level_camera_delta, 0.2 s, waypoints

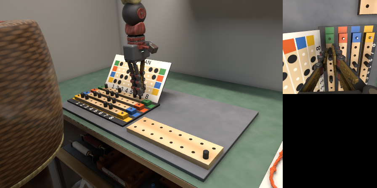R -26 310 780, 0 100 -1, -67 0 -75, 11. Camera 386, -2 39 92, 100 6 0

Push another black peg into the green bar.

R499513500500500500489
